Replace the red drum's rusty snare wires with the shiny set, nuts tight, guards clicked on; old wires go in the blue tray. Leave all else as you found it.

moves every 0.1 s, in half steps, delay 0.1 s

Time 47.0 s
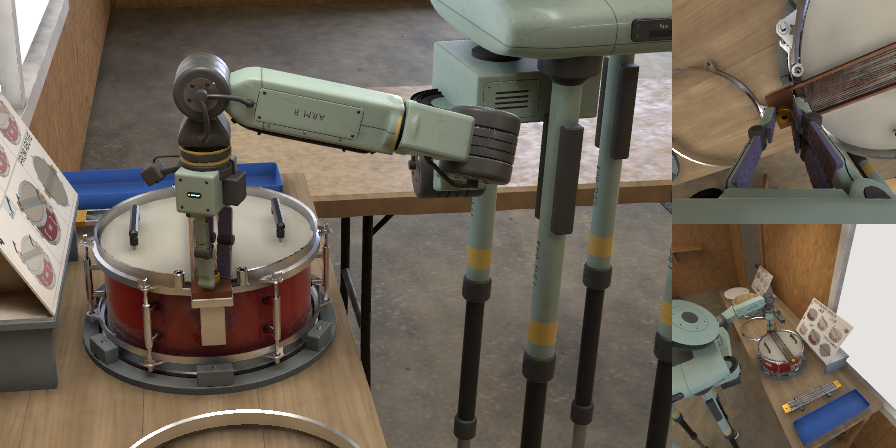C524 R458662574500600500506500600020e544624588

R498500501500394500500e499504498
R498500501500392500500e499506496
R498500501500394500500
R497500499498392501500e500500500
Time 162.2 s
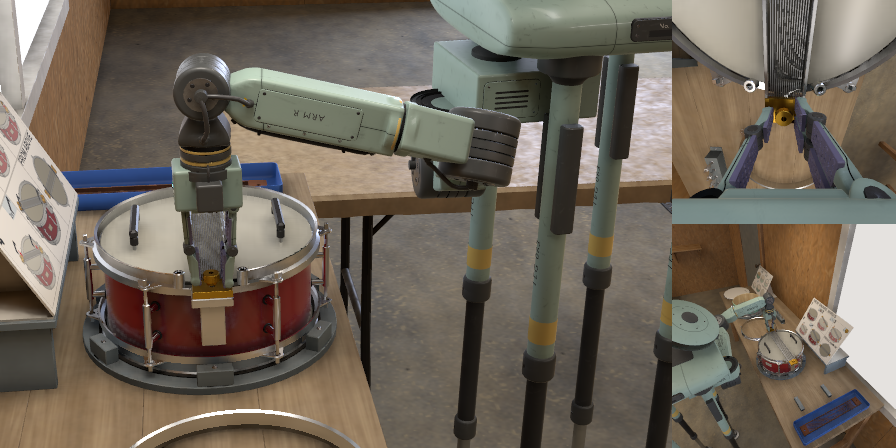C524 R458662574500600500592500539027e544624588

R500498500500392500500
R500502500500392500500e497502499
R500500500500392500500e499506498
R500500500500392500500
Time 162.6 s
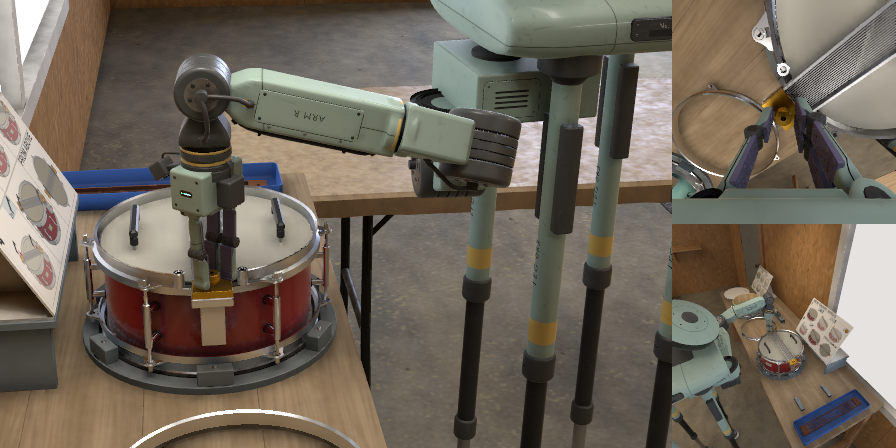C524 R458662575500600500524500597027e544625588

R500500500500392500500e500498500
R500500500500390500500
R500502500500392500500e500502500
R500500500500392500500e499506498
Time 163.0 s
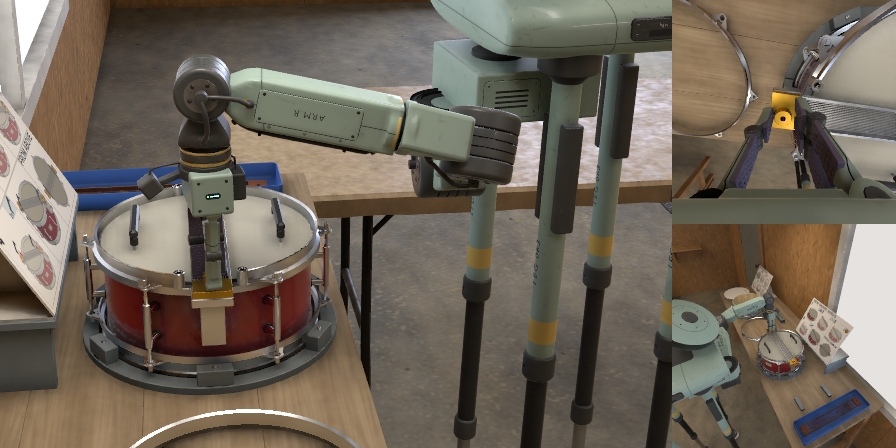C524 R458662575500600500453500588027e544624588

R500500500500392500500e500500500
R500498500500390500500e499502498
R500500500500392500500
R500500500500392500500e499504498
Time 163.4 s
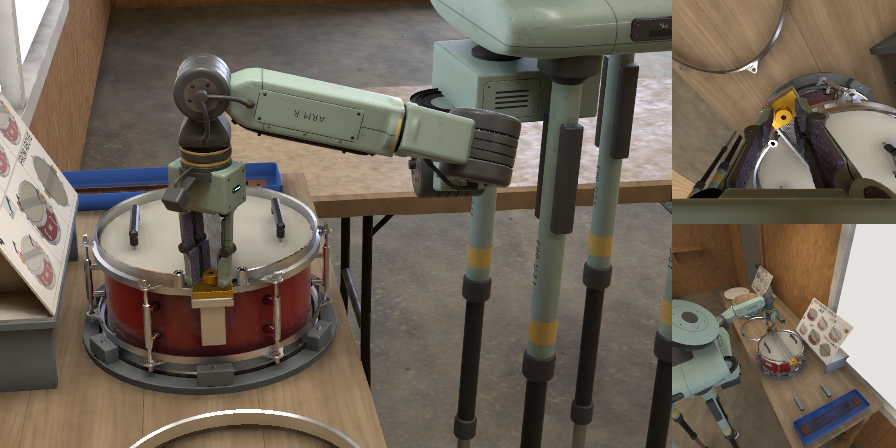C524 R458662575500600500403500525027e544624588

R500500500500392500500
R500502500500392500500e502504499
R500500500500392500500e499504498
R500500500500392500500e503498501
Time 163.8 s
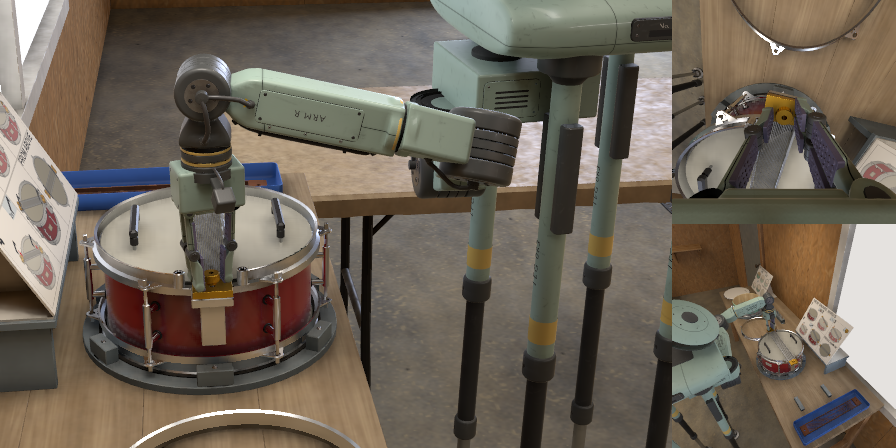C524 R458662575500600500422500437027e544625588

R500500500500392500500e501496502
R500500500500404500500e500500500
R499502498500422500485
R499502498500456500500
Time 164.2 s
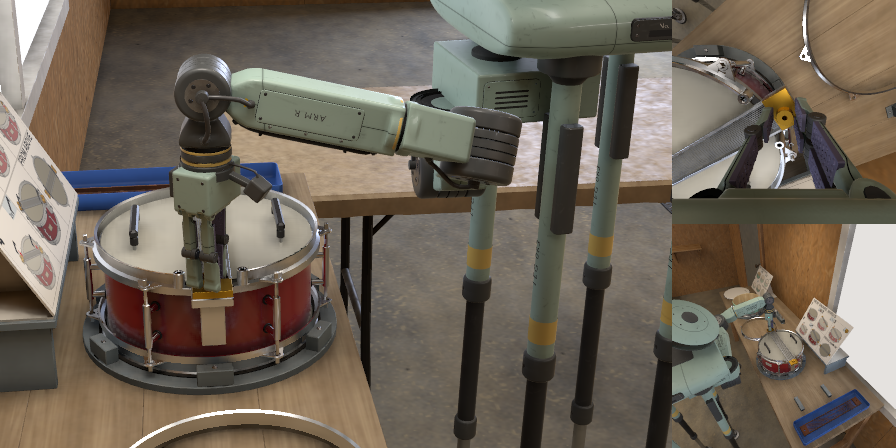C524 R458662574500600500474500404026e544623588

R502500499500486500500
hold
R500498500500500500500
hold
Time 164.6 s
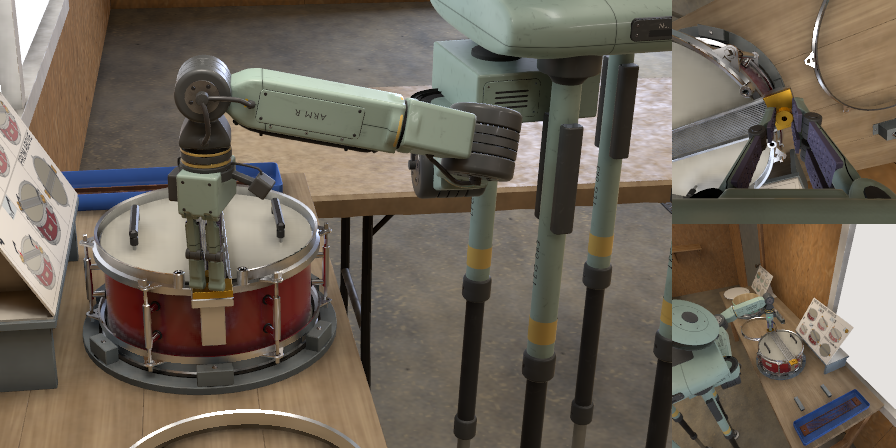C524 R458663574500600500480500402019e545623588

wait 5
R501496497
hold
hold
R502496499500544500500
R502496499500590500500
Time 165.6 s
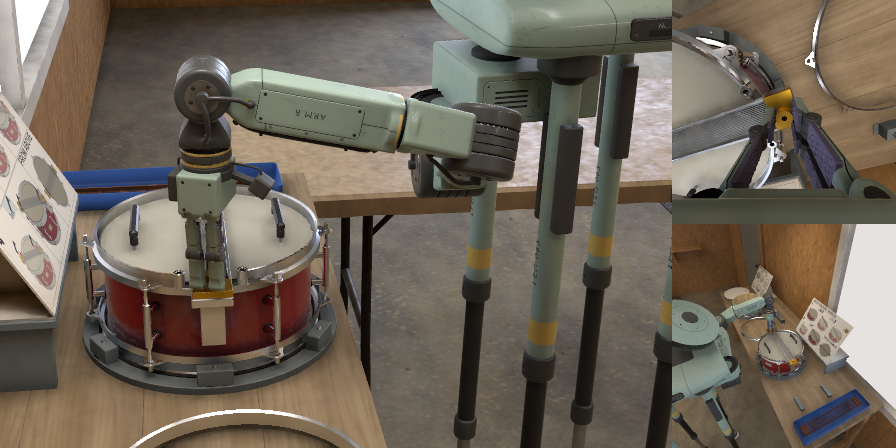C524 R458663574500600500475500403019e545624588

R499496498500606500500
R499496498500604500500
R499496498498606501500e492530488
R499496498498606501500e493522492
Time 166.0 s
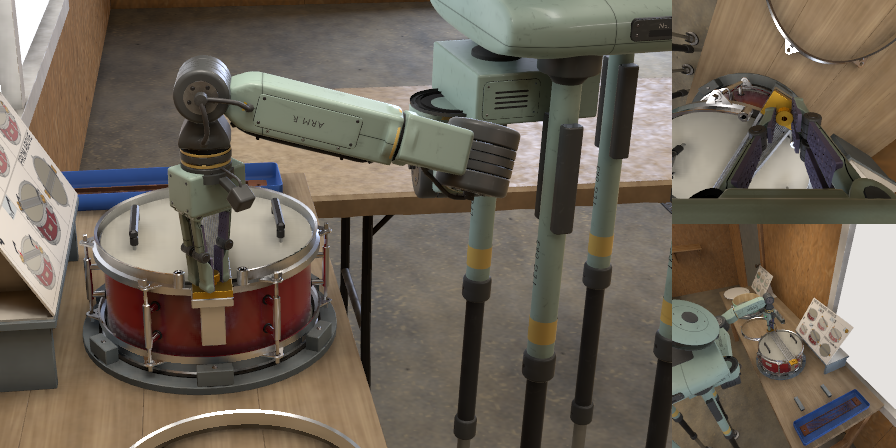C524 R458663574500600501414501450019e543630585

R499496498501608502500e500500500
R499496498501608502500
R499496498498604501500e501496502
R500496500498606501500e503492503
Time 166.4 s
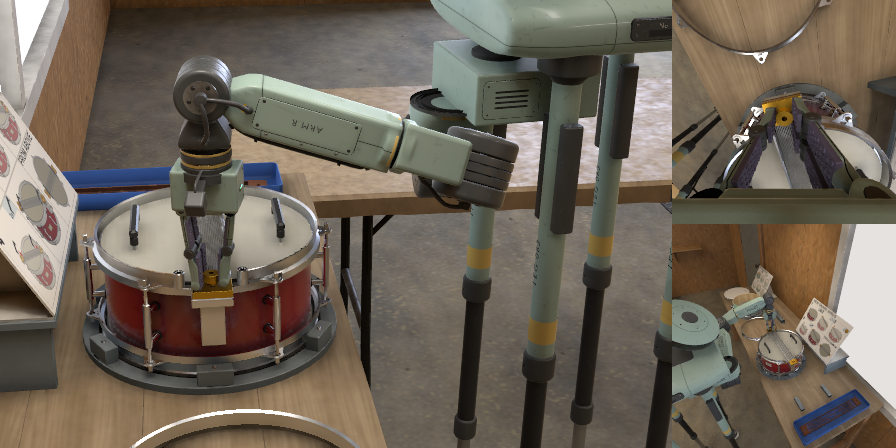C524 R458663574500600500404500529019e543630585

R500496500501606502500
R500496500501608502504e501494502
R500496500500608500500
R500496500500606500500e497508497
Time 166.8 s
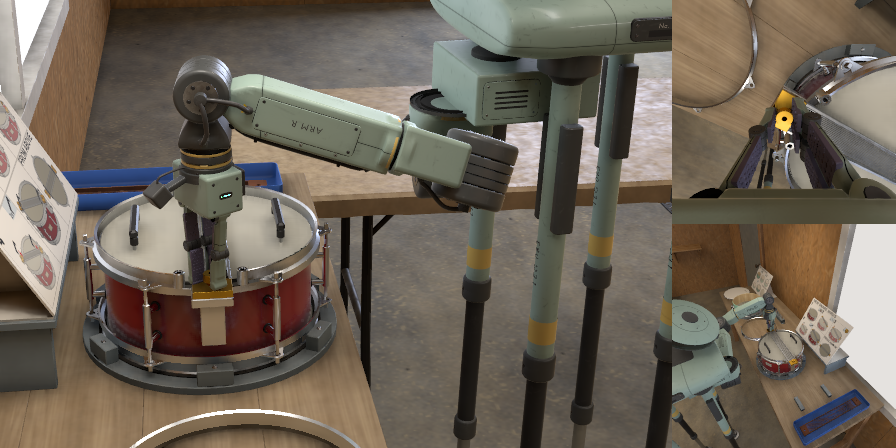C524 R458663574500600500464500593019e543630585

R500496500500606500500e501494502
R500496500500608500500e501492504
R500496500500608500500e500502500
R500496500500606500500e501494502
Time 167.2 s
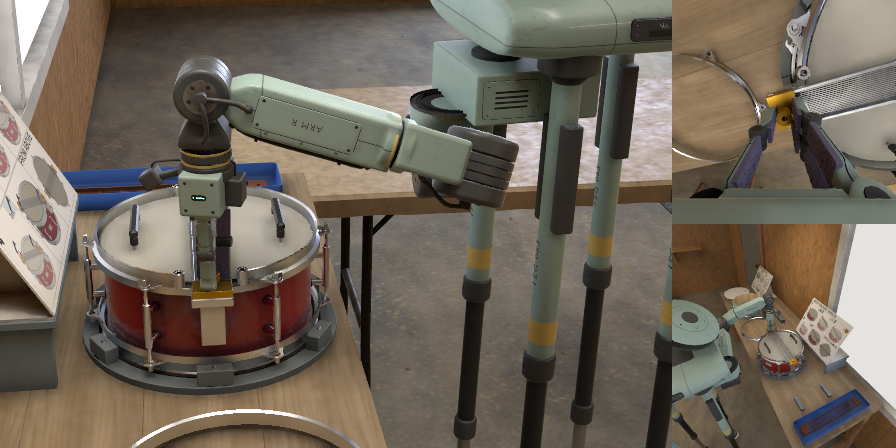C524 R458663574500600500534500594019e543631585

R500496500500606500500
R500496500500606500500e501496502
R500496500500606500500e501490504
R500496500500606500500
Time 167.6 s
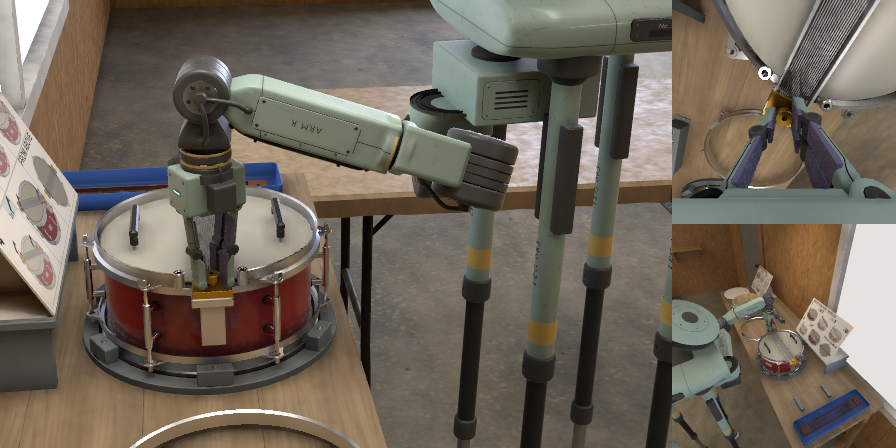C524 R458663574500600500595500530019e543630586

R500496500500606500500e497502499
R500496500500608500500e501494502
R500496500500608500500
R502496499500608500500e501494502
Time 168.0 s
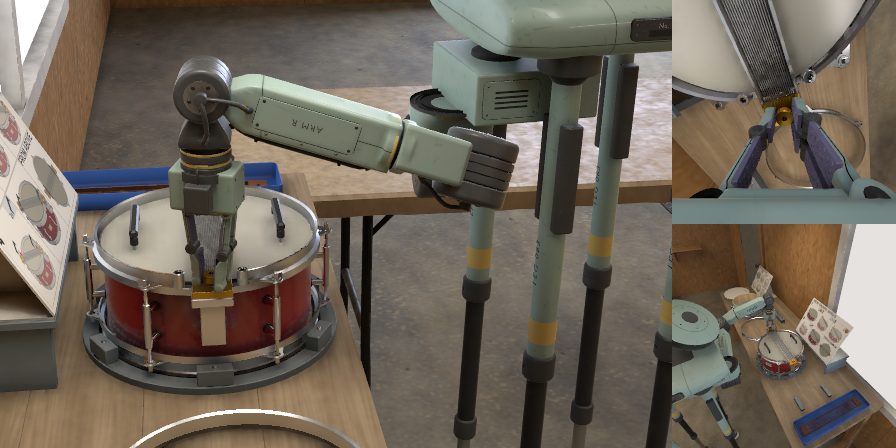C524 R458663574500600500592500460019e543631585

R502496499500606500500e501490504
R502496499500598500510
R500496500500560500508
R500496500500522500500
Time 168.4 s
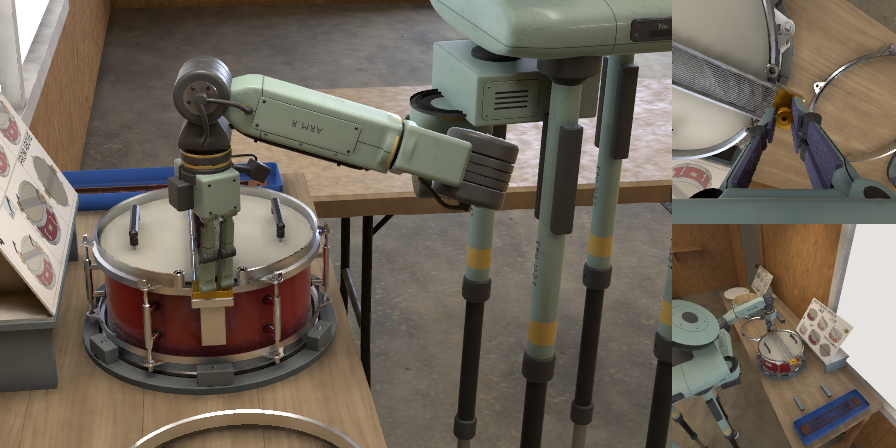C524 R458663574500600500541500409021e542632585

hold
R500502500500492500500
R500500500500454500500
R500500500500414500500
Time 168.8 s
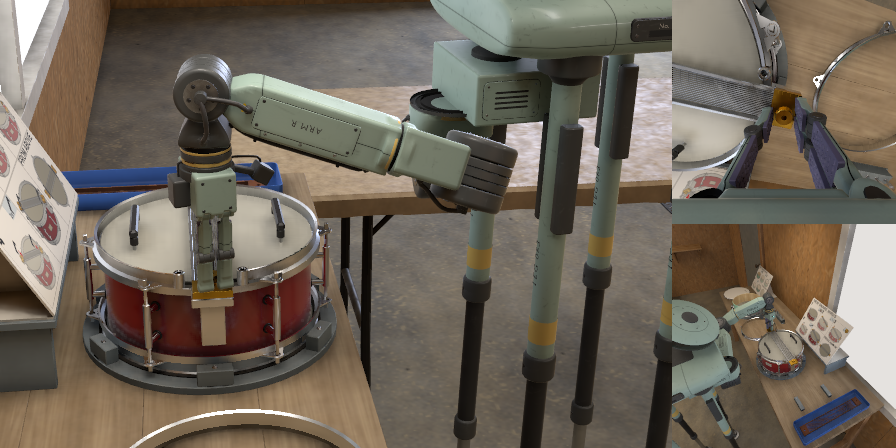C524 R458662574500600500543500410027e543631585

R500500500500396500500
R500500500500394500500
R502500499500394500500e506468513
R500500500500392500500e504482507
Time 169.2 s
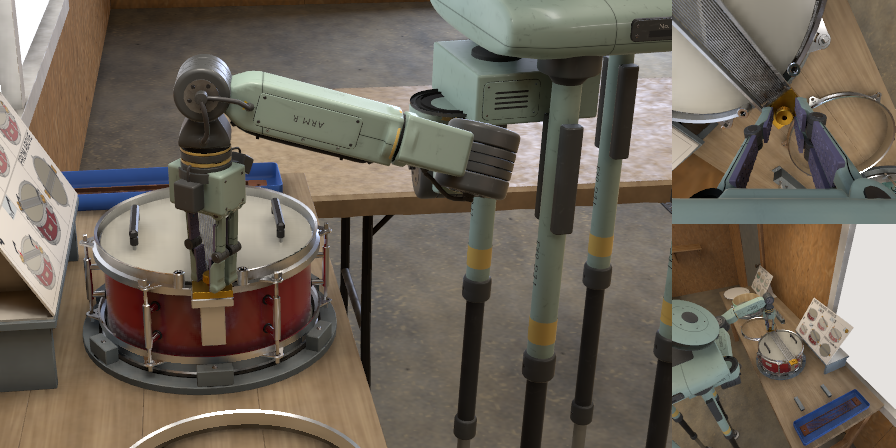C524 R458662574500600500594500466027e544625587

R500498500500394500500e500498500
R500500500500394500500
R500500500500394500500e500504500
R500498500500392500500
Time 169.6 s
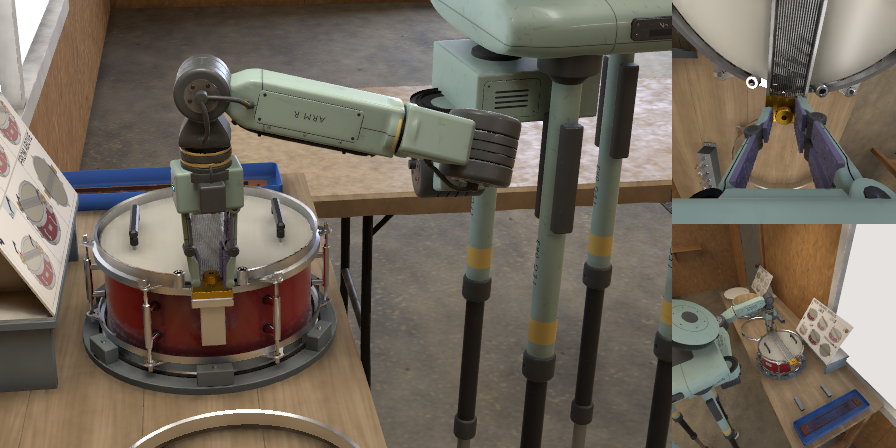C524 R458662574500600500584500554027e544624588

R500500500500394500500e500502500
R500500500500392500500e501502497
R500500500501396502500e502498499
R500500500500394500500e499504498
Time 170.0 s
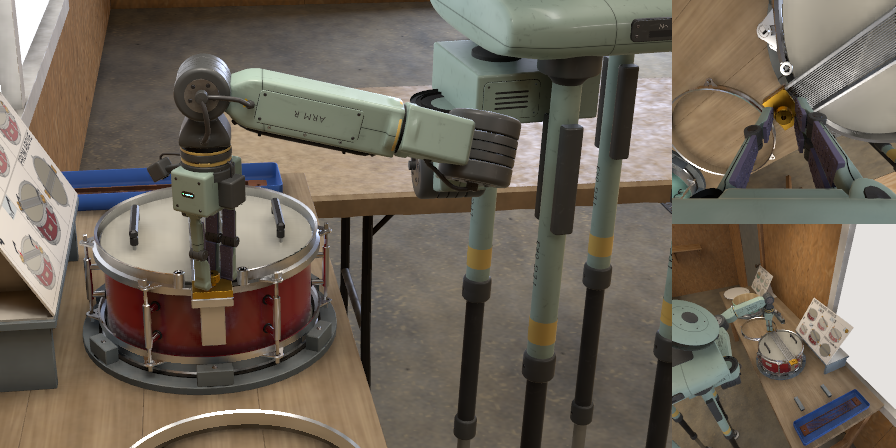C524 R458662574500600500518500598027e544624588

R500500500500394500500
R498500501500394500500e499504498
R500500500500394500500
R500502500500394500500e501494504
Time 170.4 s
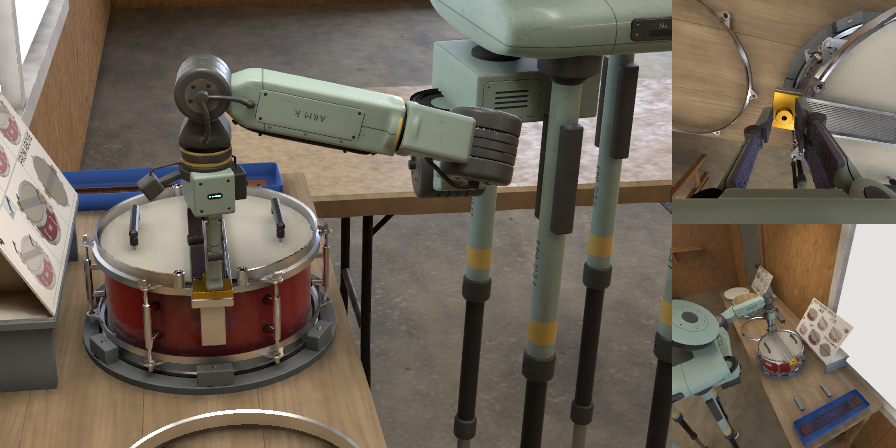C524 R458662574500600500449500586027e544624588

R500498500500394500500e499504498
R500498500500394500500
R500500500500392500500e499504498
R502500499500392500500
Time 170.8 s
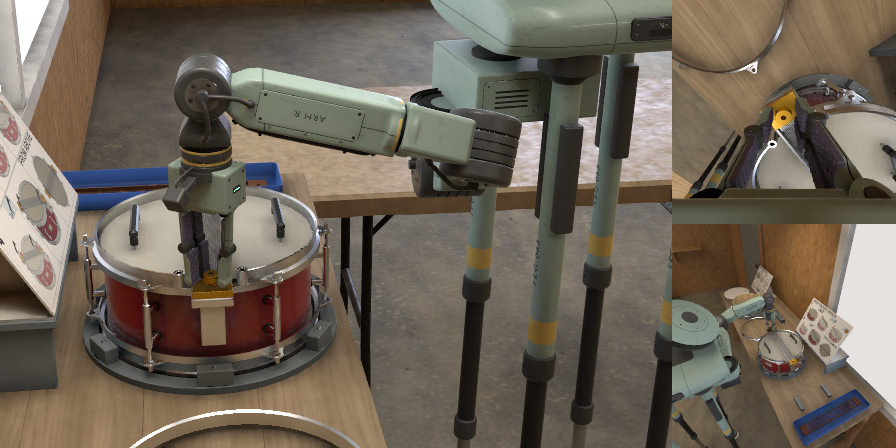C524 R458662574500600500401500512027e544624588

R500502500500394500500e499504498
R500500500500392500500e497506497
R500500500500394500500e500500500
R500500500500396500500e497502499
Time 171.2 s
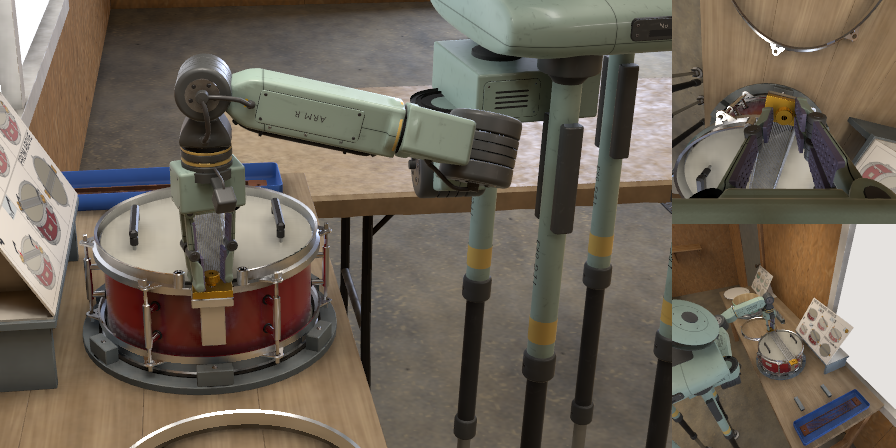C524 R458662574500600500417500444027e544624588

R500500500500396500500
R500500500500400500500e501496502
R500498500500436500500
hold
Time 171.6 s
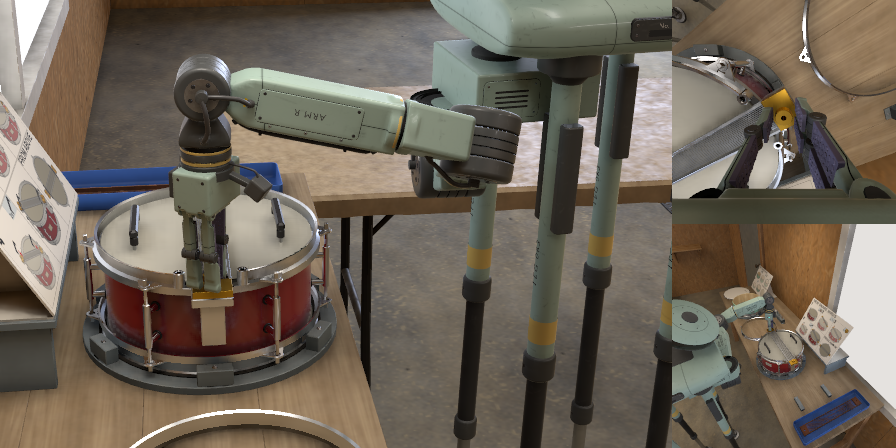C524 R458662574500600500476500403027e544624588

hold
R500500500500500500485
hold
hold
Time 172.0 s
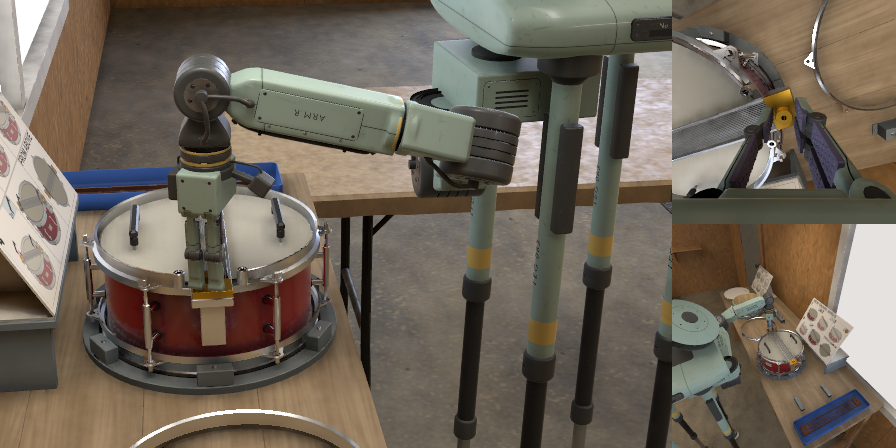C524 R458662574500600500480500402026e544624588

hold
hold
hold
hold
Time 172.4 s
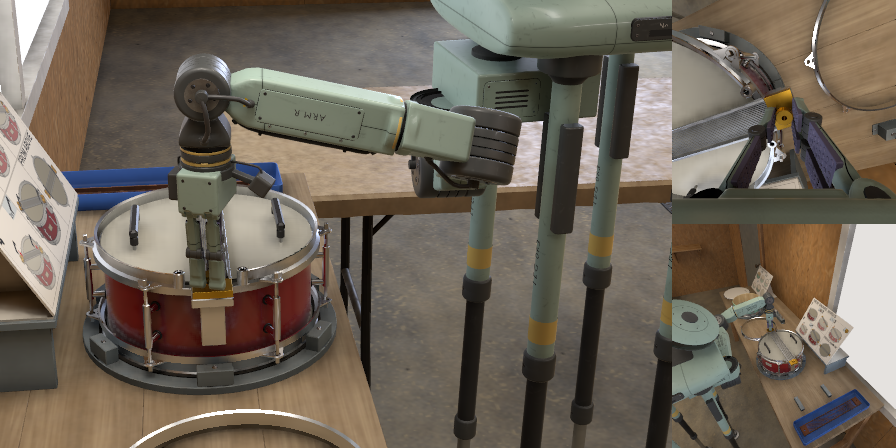C524 R458662574500600500480500402020e544624588

hold
hold
hold
R499500498500546500500
R499500498500590500500
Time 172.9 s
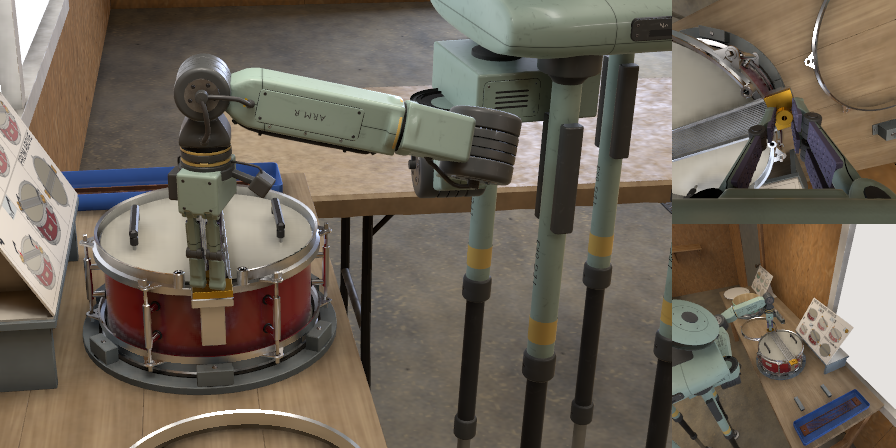C524 R458662574500600500457500410019e544625588

R499500498500606500500
R499500498500606500500
R500500500500608500500
R500500500500608500500e499506498
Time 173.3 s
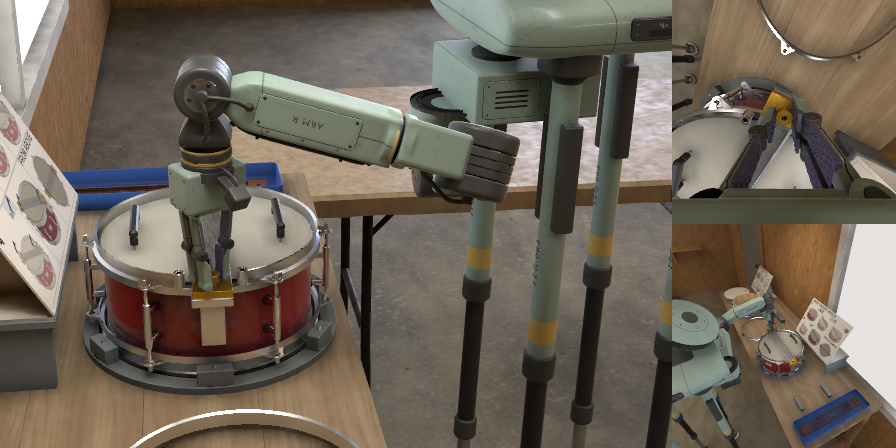C524 R458662574500600500409500459019e543630585

R500500500500608500500
R500500500500606500500e500500500
R500500500500608500500e501494502
R500500500500608500500
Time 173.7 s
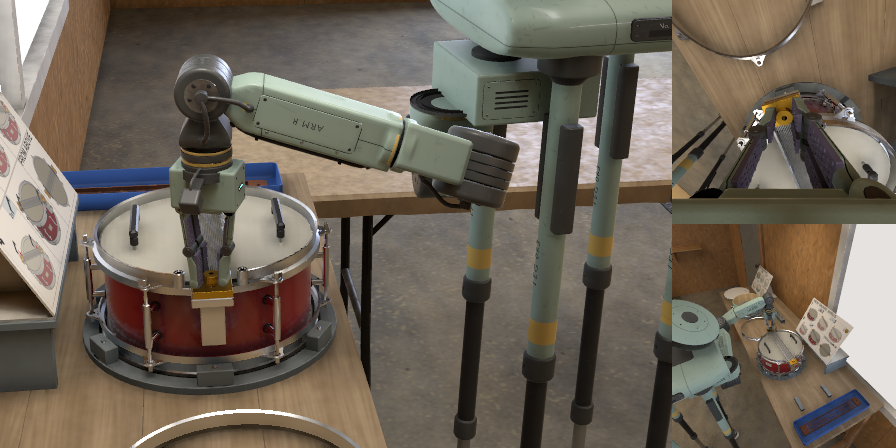C524 R458662574500600500412500547019e543630586

R500500500500606500500e497502499
R500500500500606500500e501494502
R500500500500606500500
R500500500500608500500e501496502
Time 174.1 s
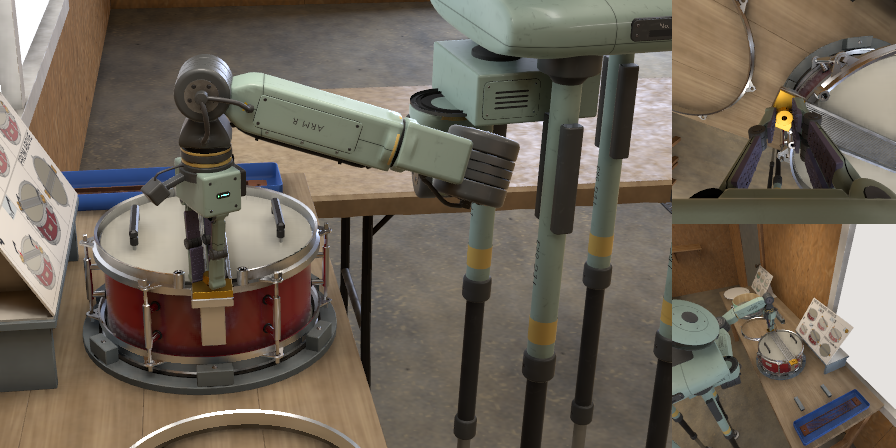C524 R458662574500600500474500597019e543631585

R500500500500608500500
R500500500500606500500e497504499
R500500500500606500500e503492503
R500500500500606500500
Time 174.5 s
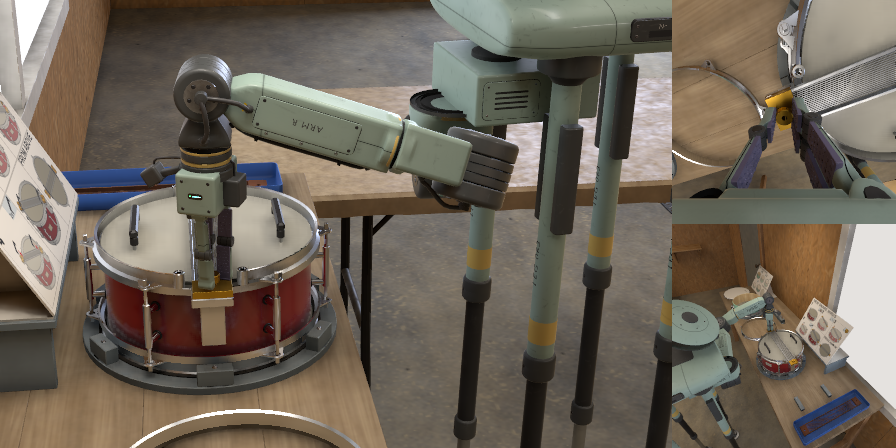C524 R458662574500600500543500590019e543630586

R500498500500606500500e497508497
R500498500500608500500e501496502
R500498500500608500500
R500498500500608500500e503496501
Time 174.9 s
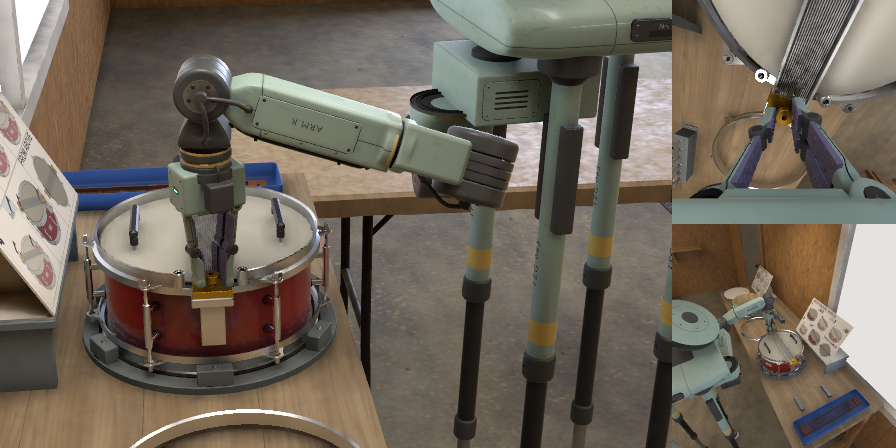C524 R458662574500600500595500531019e542631585

R500498500500608500500e503492503
R502498499498606501500
R500498500498606501500e500502500
R500498500500608500500e501494502
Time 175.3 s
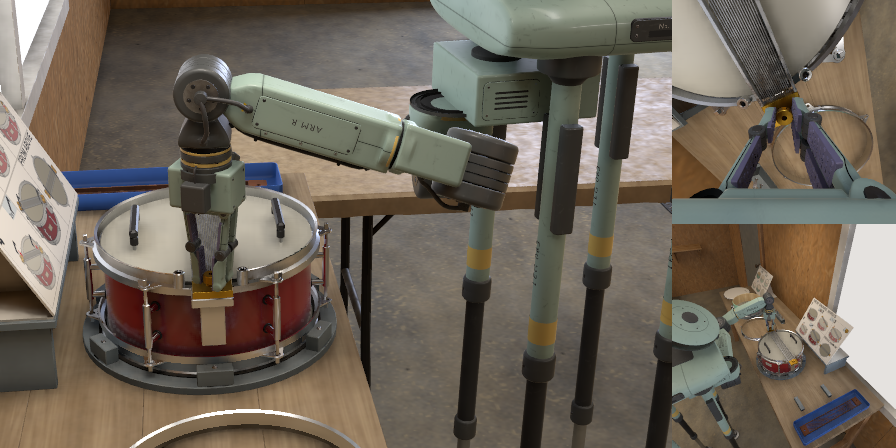C524 R458662574500600500587500452019e543631585

R500498500500608500500
R499498498500600500510
R499498498500560500507
R500498500500522500500
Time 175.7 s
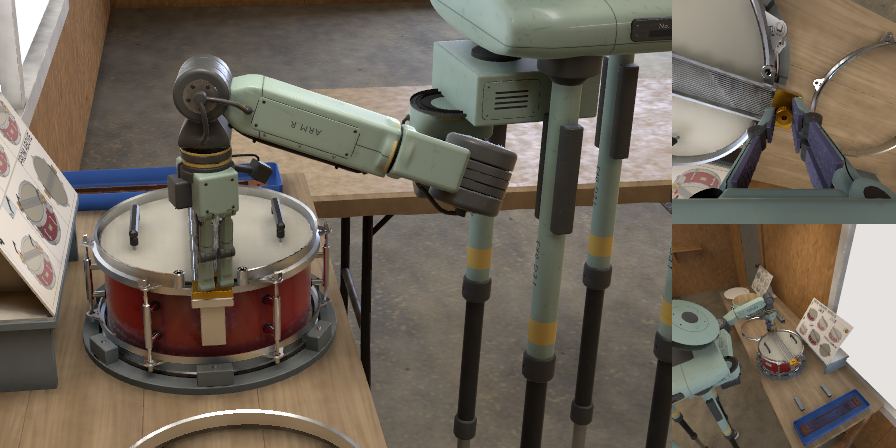C524 R458662574500600500539500408025e542633584

hold
R500502500500492500500
R500502500500454500500
R500500500500414500500
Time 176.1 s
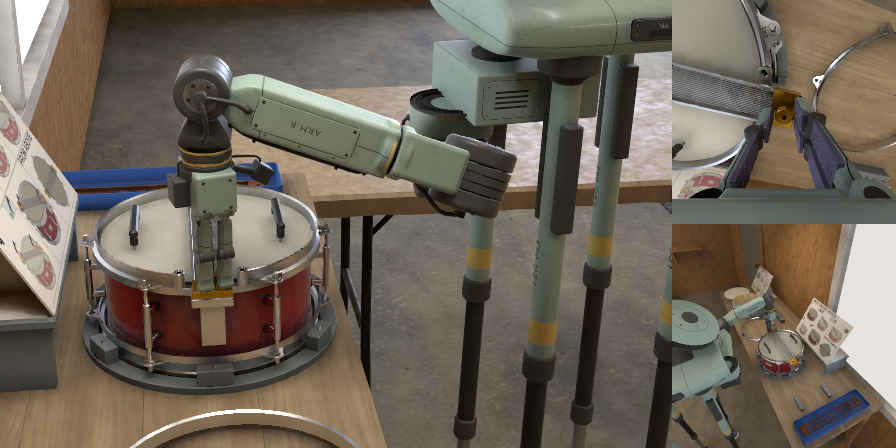C524 R458662574500600500550500413027e542632585

R500498500500396500500e510470511
R500500500500394500500
R500500500500392500500
R500500500500394500500
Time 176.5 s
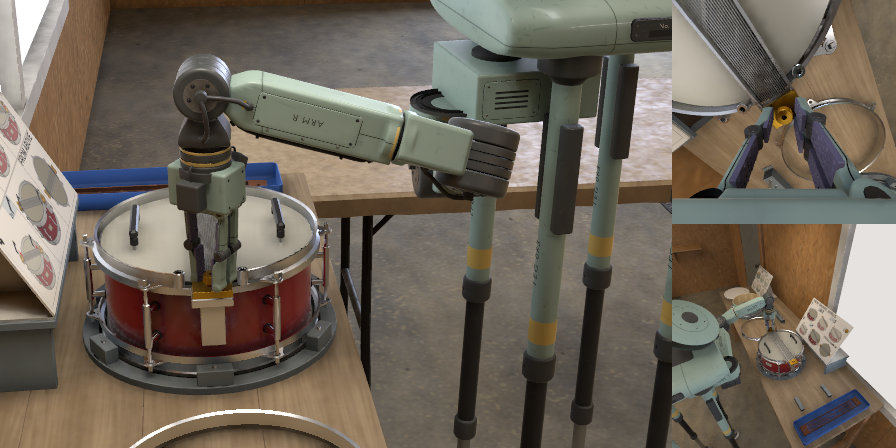C524 R458662574500600500597500476027e544626587

R500500500500394500500e504488505
R500500500501394502500e503498501
R500500500501394502500e503498501
R500498500500392500500e499504498
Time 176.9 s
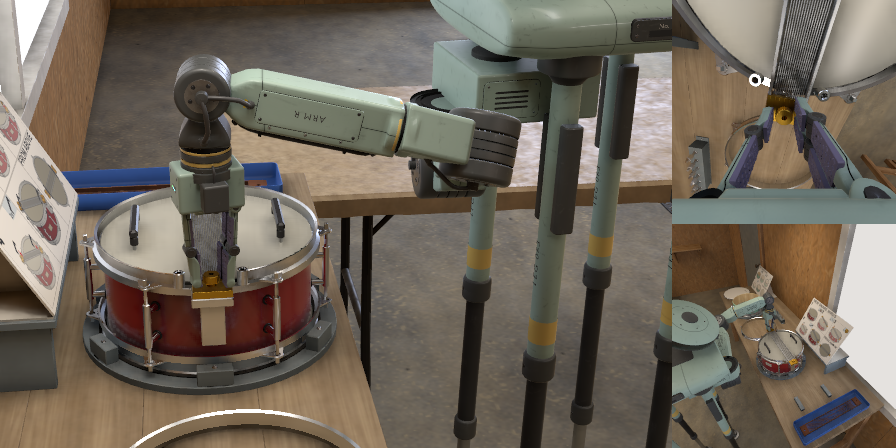C524 R458662574500600500578500562027e544624588

R500498500500394500500
R500502500500394500500e499504498
R502500499500392500500e499504498
R500500500500392500500e499504498
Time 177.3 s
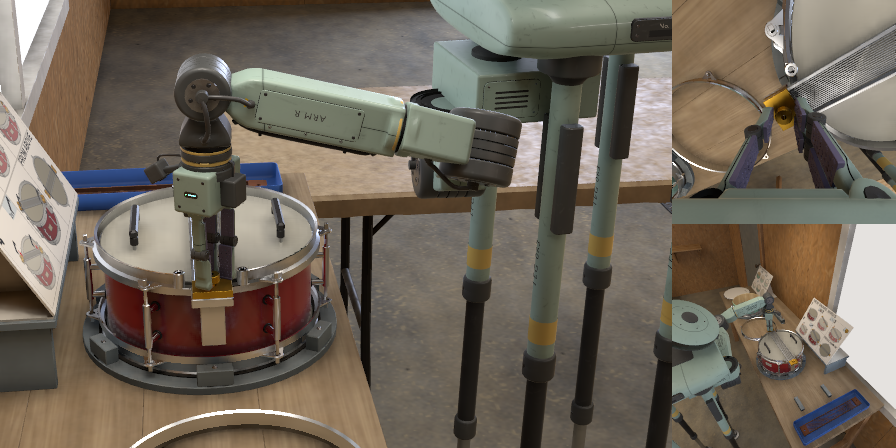C524 R458662574500600500518500598027e544625588

R500500500500394500500e499502498
R500500500500394500500
R500500500500394500500e500500500
R500500500500394500500
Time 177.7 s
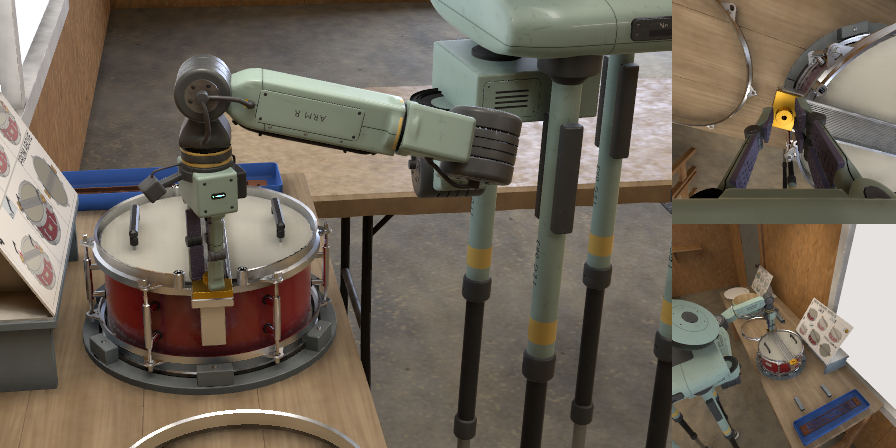C524 R458662574500600500441500581027e544624588

R500502500500394500500e499504498
R500498500500394500500e499506498
R500500500500392500500e500500500
R500500500500392500500e499504498
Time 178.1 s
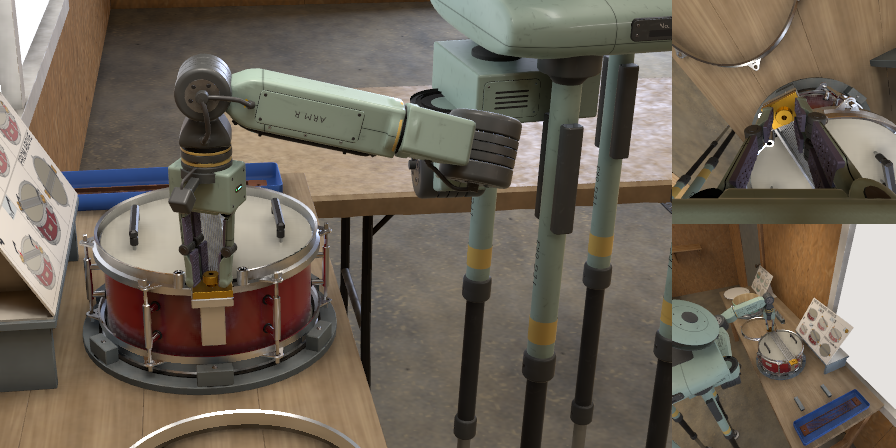C524 R458662574500600500401500513027e544624588

R500500500500394500500
R500500500500396500500e501498502
R500498500500394500500e500502500
R500500500500394500500e501498502
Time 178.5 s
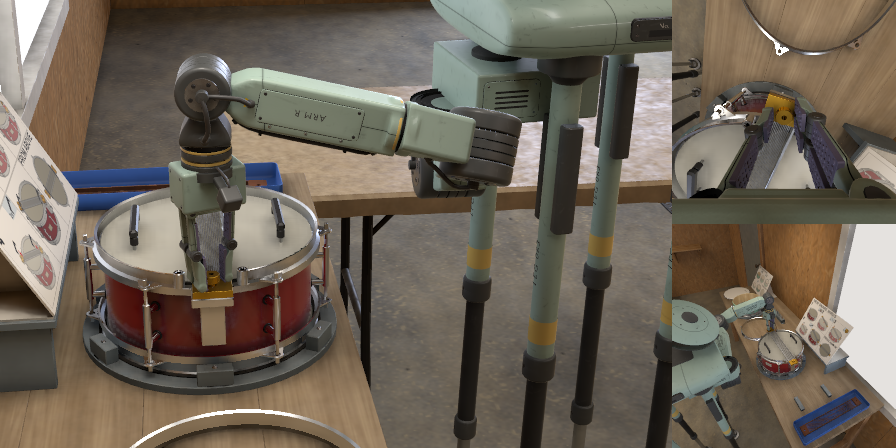C524 R458662574500600500429500430027e544624588

R500500500500394500500e501496502
R500500500500398500500e500498500
R500500500500438500500
hold
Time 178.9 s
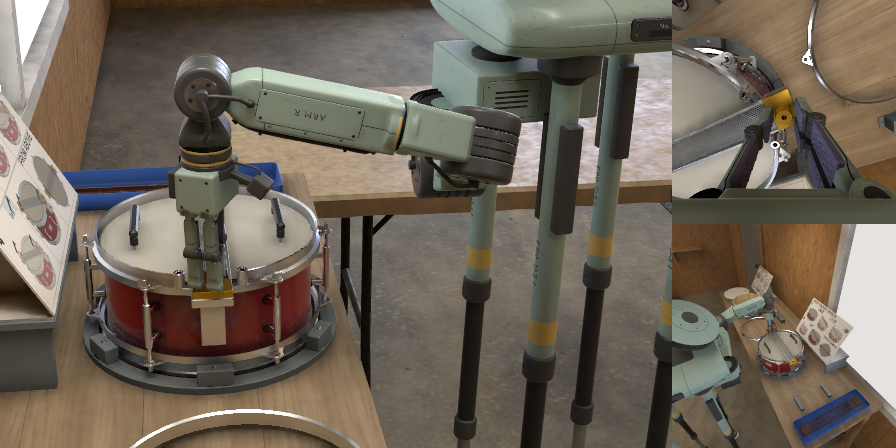C524 R458662574500600500479500402027e544623588

hold
R500500500500500500486
hold
hold
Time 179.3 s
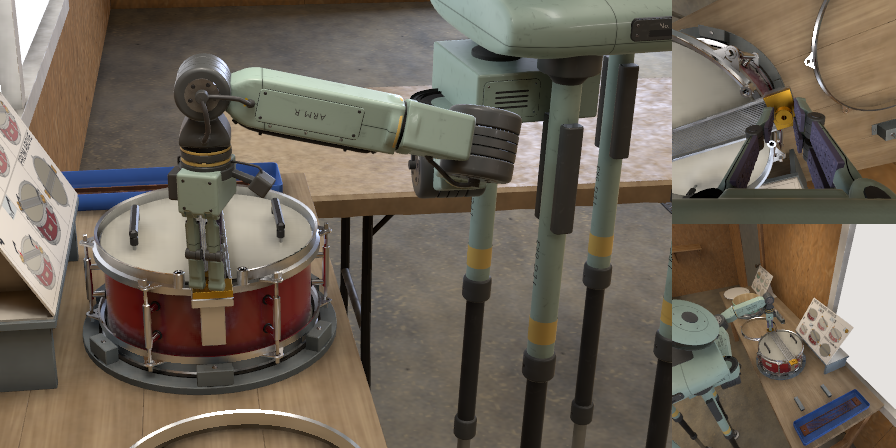C524 R458662574500600500480500402021e544623588

hold
hold
R499500498500500500492
hold
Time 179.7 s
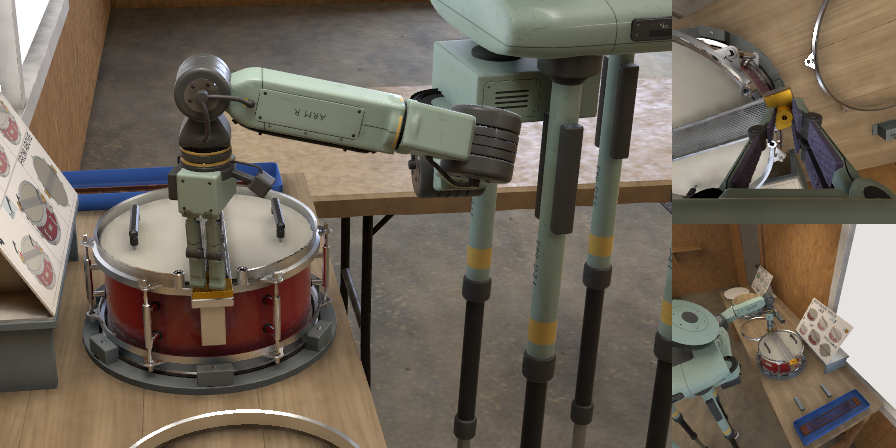C524 R458662574500600500480500402020e544623588

hold
R499500498500546500500
R499500498500590500500
R499500498500606500500
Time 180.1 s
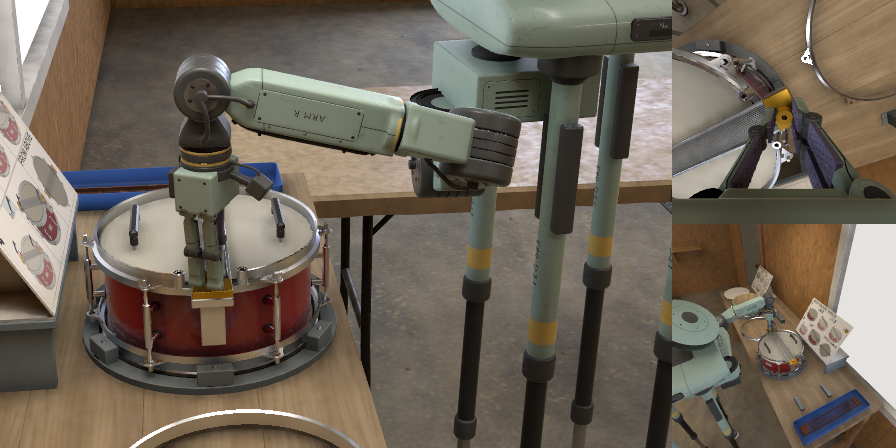C524 R458662574500600500449500414020e544626587

R499500498500606500500
R499500498500608500500
R499500498500606500500e497508497
R499500498500608500500
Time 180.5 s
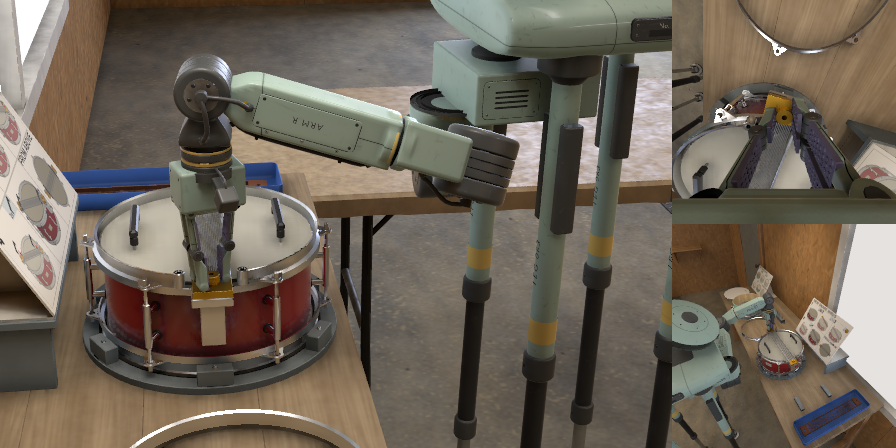C524 R458662574500600500403500477020e543630586

R500500500500608500500
R500500500500608500500e501494502
R500500500500610500500
R500500500500608500500e500500500
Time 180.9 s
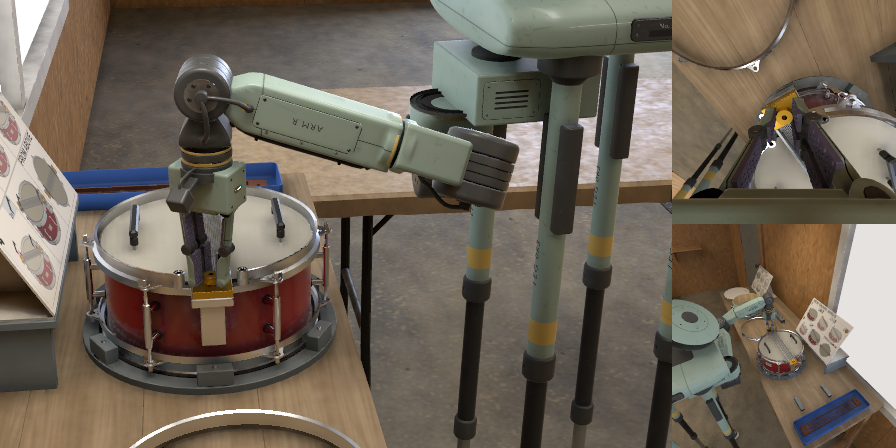C524 R458662574500600500423500564020e543630585

R500500500500608500500e503492503
R500500500500608500500
R500500500500606500500e500500500
R500500500500606500500e501494502
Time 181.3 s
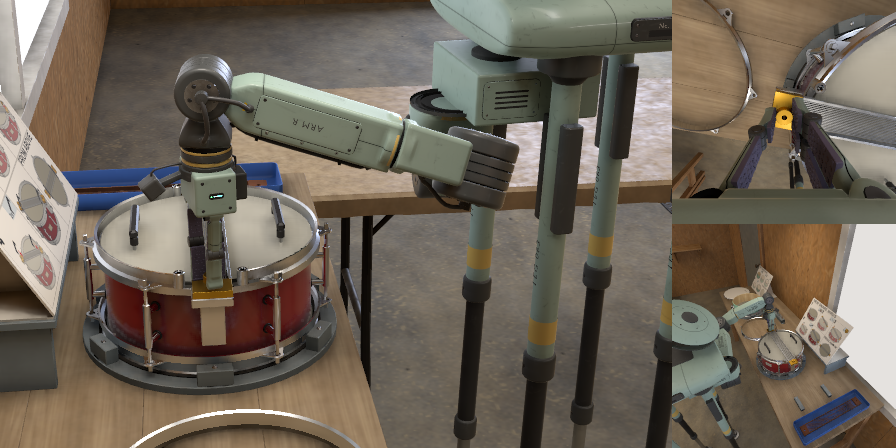C524 R458662574500600500495500600020e543630585

R500500500500606500500
R500500500500604500500e497502499
R500500500500608500500e501494502
R500500500500608500500
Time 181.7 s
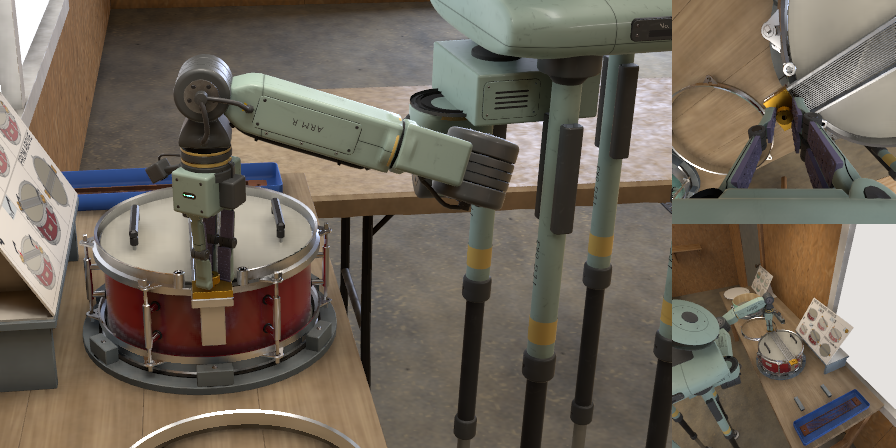C524 R458662574500600500561500579020e543630585

R500500500500606500500e501496502
R500500500500608500500
R500500500500606500500e500502500
R500498500500606500500e503492503
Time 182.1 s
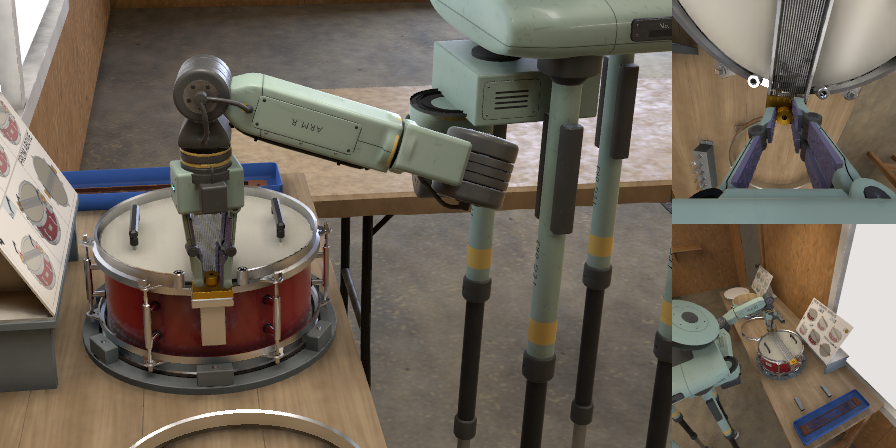C524 R458662574500600500599500510020e543630585

R500498500498608501500
R502498499498608501500e499510496
R500498500500604500500e503494503
R500498500500608500500
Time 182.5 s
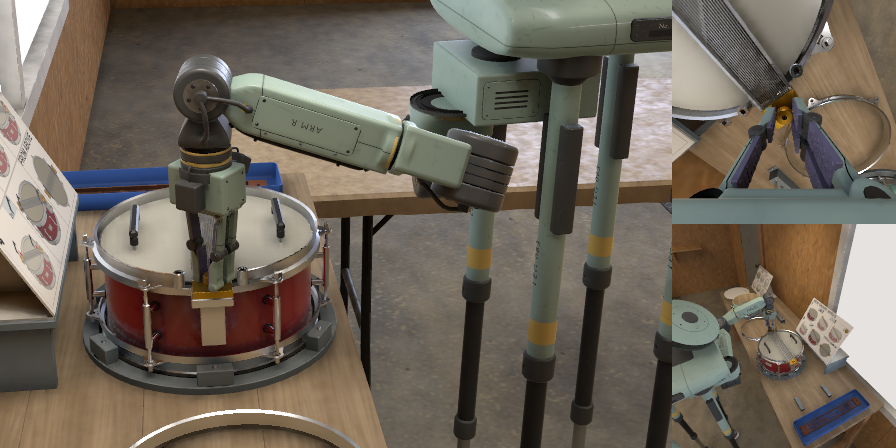C524 R458662574500600500575500434020e543630585

R500498500500598500510
R500498500500562500507
hold
R500502500500504500500
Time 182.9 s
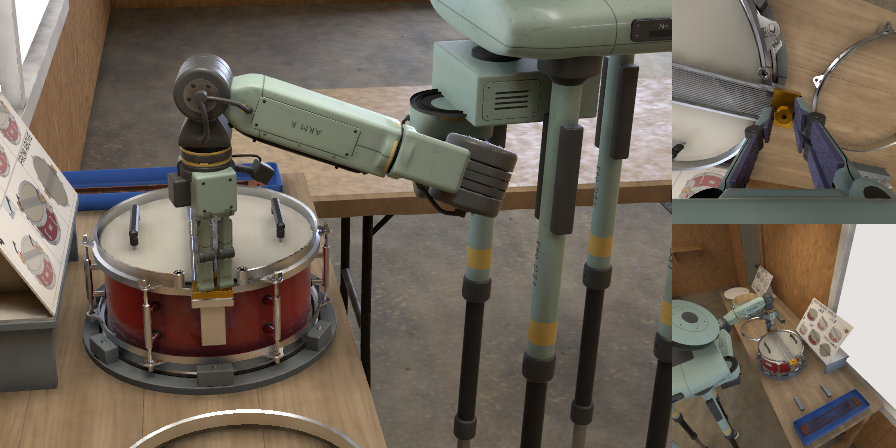C524 R458662574500600500537500407027e542633585

R500502500500494500500
R500500500500454500500
R500500500500412500500e507476508
R500500500500394500500
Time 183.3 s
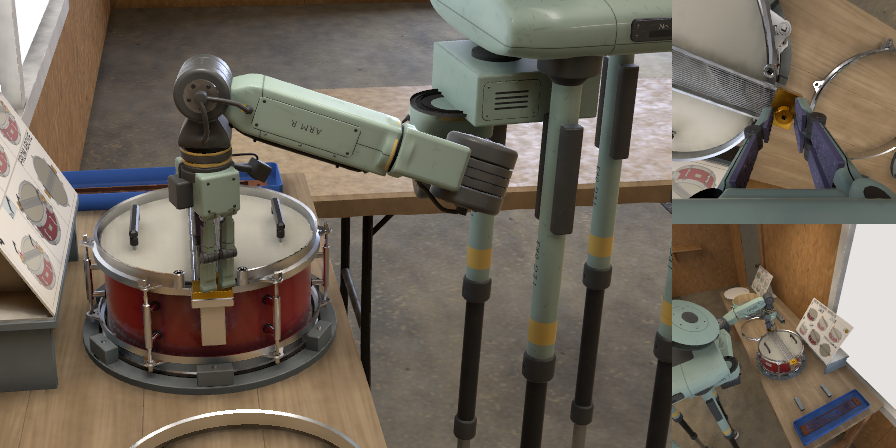C524 R458662574500600500574500433027e543630585

R500500500500392500500
R500500500500394500500
R500498500500392500500
R500498500500392500500e503492503
